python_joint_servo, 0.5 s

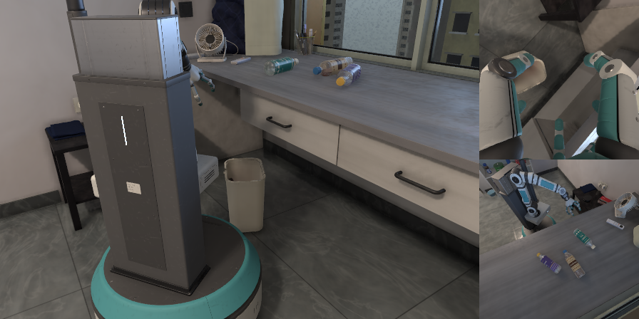R joints -27 -9 125 -26 33 83, 536 174 704, 60 3 -80, 64 -62 45, 131, tips 0 -73 147, 69 -22 147, 43 59 147, -43 60 147, -70 -22 147. Torso joints 223. Camera -900 -656 1111, 83 37 -41, 39 -92 -3
arm.servo_j([-0.467, -0.158, 2.175, -0.461, 0.569, 1.448])
arm.gripper.move(0.131)
arm.move_thumb(0.000, -0.073, 0.147)
arm.move_index(0.069, -0.022, 0.147)
arm.move_middle(0.043, 0.059, 0.147)
arm.move_ring(-0.043, 0.060, 0.147)
arm.move_little(-0.070, -0.022, 0.147)
torso.move(0.223)

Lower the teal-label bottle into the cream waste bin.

arm.servo_j([-0.478, -0.182, 2.005, -0.515, 0.802, 1.793])
arm.move_thumb(0.000, -0.074, 0.147)
arm.move_index(0.070, -0.022, 0.147)
arm.move_ring(-0.044, 0.060, 0.147)
